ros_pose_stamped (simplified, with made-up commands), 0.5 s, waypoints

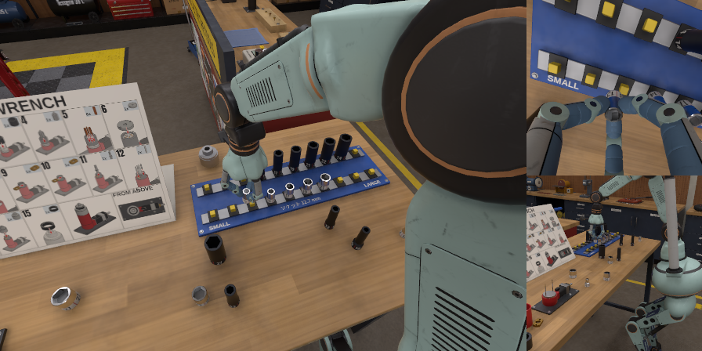R 417 107 78, 1 2 -100, -21 -98 -2, 12, tips 0 -14 145, 11 7 145, -13 7 145. Base. Camera 52 185 565, 62 -21 -75, -32 -95 0
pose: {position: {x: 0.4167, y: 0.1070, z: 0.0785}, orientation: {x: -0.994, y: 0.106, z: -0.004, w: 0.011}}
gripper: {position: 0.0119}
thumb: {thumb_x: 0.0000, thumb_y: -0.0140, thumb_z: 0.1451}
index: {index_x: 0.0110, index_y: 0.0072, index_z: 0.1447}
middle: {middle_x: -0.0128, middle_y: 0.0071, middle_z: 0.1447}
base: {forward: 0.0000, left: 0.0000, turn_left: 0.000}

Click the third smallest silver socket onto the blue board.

pose: {position: {x: 0.4200, y: 0.0942, z: 0.0657}, orientation: {x: -0.994, y: 0.106, z: -0.009, w: 0.010}}
gripper: {position: 0.0000}
thumb: {thumb_x: 0.0000, thumb_y: 0.0046, thumb_z: 0.1343}
index: {index_x: -0.0080, index_y: -0.0088, index_z: 0.1297}
middle: {middle_x: 0.0108, middle_y: -0.0040, middle_z: 0.1297}
base: {forward: 0.0000, left: 0.0002, turn_left: 0.000}
